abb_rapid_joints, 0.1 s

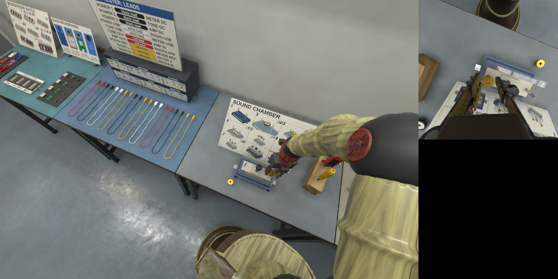R joints -22 10 45 103 0 23 166, 444 166 117, 0 0 -100, -59 81 0, 37. Torso joints 314. Base. Camera 28 234 987, 38 29 -88, 61 -79 0
MoveAbsJ [-21.9,9.7,44.9,102.6,-0.4,22.8,166.2], vmax, fine, tool0;
g_MoveTo 37.2;
Set_torso [314.0];
Set_base [0.0,0.0,0.0];

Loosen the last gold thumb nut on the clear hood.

MoveAbsJ [-21.9,9.6,44.9,102.7,-0.4,22.9,166.3], vmax, fine, tool0;
g_MoveTo 23.2;
